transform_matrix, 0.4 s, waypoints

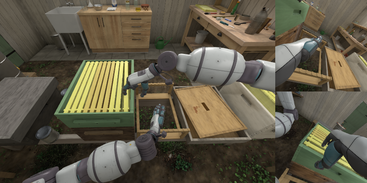R 595 21 954, 0 19 -98, -2 98 19, 50, tips 21 10 153, 22 106 155, 9 55 93. L 506 -200 790, 23 -85 -48, -95 -30 8, 35, tips 72 -128 92, 37 -177 120, 6 -190 126. Base. Head 0 49. Camera 203 0 1419, 66 0 -75, 0 -100 0
right matrix: -1.000 -0.019 -0.004 0.595 -0.020 0.982 0.187 0.021 0.000 0.188 -0.982 0.954; gripper: 0.050; thumb: 0.021 0.010 0.153; index: 0.022 0.106 0.155; middle: 0.009 0.055 0.093
left matrix: 0.209 -0.950 0.234 0.506 -0.434 -0.304 -0.848 -0.200 0.877 0.076 -0.475 0.790; gripper: 0.035; thumb: 0.072 -0.128 0.092; index: 0.037 -0.177 0.120; middle: 0.006 -0.190 0.126
base: 0.000 0.000 0.000
head: 0.000 0.851

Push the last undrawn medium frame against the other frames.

right matrix: -1.000 -0.001 -0.002 0.595 -0.002 0.983 0.186 0.021 0.002 0.186 -0.983 0.924; middle: 0.009 0.054 0.092
left matrix: 0.213 -0.948 0.236 0.505 -0.433 -0.308 -0.847 -0.200 0.876 0.078 -0.477 0.789; thumb: 0.072 -0.128 0.091; index: 0.037 -0.178 0.120
